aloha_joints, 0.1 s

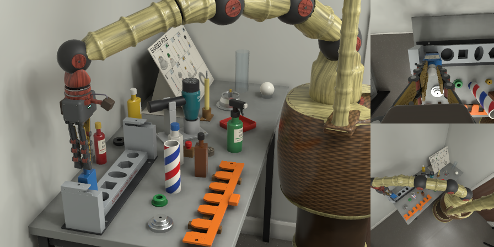R joints -53 54 19 34 0 73 43, 525 658 186, 0 0 -100, 18 -98 0, 20. Torso joints 255. Camera -294 1675 874, 42 -81 -42, -89 -45 -2
[-0.925, 0.936, 0.330, 0.589, 0.001, 1.281, 0.742, 0.15, 0.255]

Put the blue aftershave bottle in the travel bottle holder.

[-0.926, 0.921, 0.344, 0.601, -0.001, 1.258, 0.748, 0.00, 0.255]
